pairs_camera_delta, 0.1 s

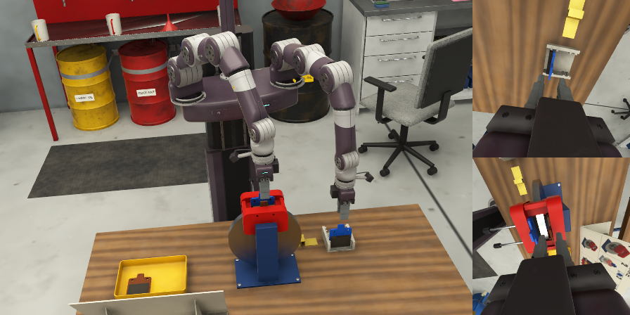R 89 110 1601, 6 84 54, 7 54 -84, 21. L 374 194 1781, 6 84 54, -6 -54 84, 29. Base. Camera 1311, -6 -84 -54

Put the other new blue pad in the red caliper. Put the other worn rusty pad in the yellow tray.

R: position x=-1 y=+0 z=+0 rotation rx=+0.0 ry=+0.1 rz=-0.2 | L: position x=+3 y=+3 z=+3 rotation rx=-0.3 ry=+0.3 rz=-0.4 | base forward=+0 left=+0 turn_left=+0.0
